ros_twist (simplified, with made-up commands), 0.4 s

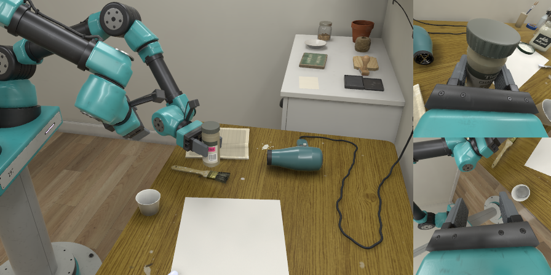R 606 -261 287, 13 73 -67, 53 -62 -58, 63. L 783 -116 134, 80 -59 -12, -59 -81 0, 52. Camera 879 -1127 758, -9 86 -51, 100 9 -3

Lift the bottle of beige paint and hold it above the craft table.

right_twist: {linear: {x: 0.063, y: 0.130, z: 0.005}, angular: {x: -0.71, y: 0.12, z: 0.49}}
right_gripper: {position: 0.063}
left_twist: {linear: {x: -0.156, y: 0.009, z: -0.001}, angular: {x: 0.00, y: 0.01, z: -0.07}}
left_gripper: {position: 0.044}
